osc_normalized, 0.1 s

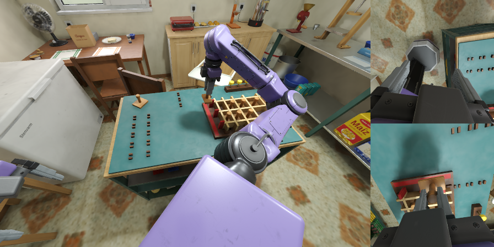R 314 -525 192, 1 0 -100, 75 -66 0, 22. L 370 110 251, 0 0 -100, 48 -88 0, 94. Base. Head -52 52. Camera 96 -60 561, 38 -49 -78, -79 -61 0

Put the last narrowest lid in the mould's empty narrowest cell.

[-0.090, -0.091, -0.052, 0.000, 0.000, 0.000, 0.99, 0.000, 0.000, 0.000, 0.000, 0.000, 0.000, -1.00, 0.000, 0.000, 0.000, 0.000, 0.000]
